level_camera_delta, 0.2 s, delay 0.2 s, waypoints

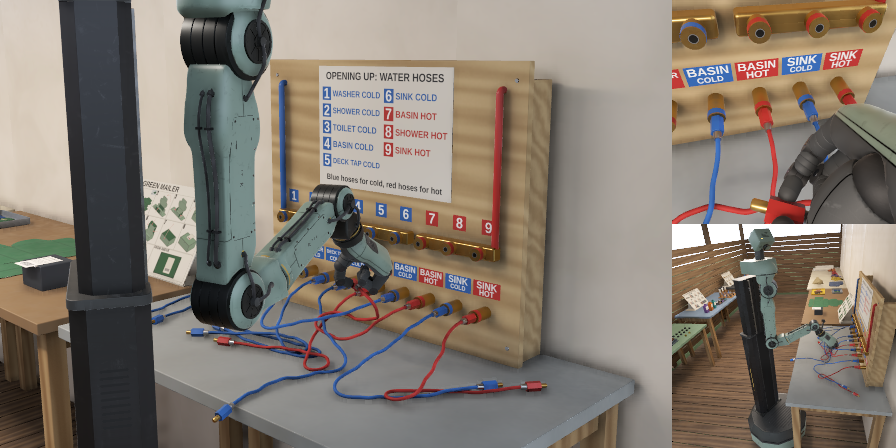R 41 501 1762, -29 86 43, 95 20 23, 5, tips 20 37 130, 25 68 131, 8 54 76, -14 52 68. Base. Camera 683, 0 20 98, 100 1 0

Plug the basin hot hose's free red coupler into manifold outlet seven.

R568460555501589506495t506525485i504478485m500499501r500499500 B500500500
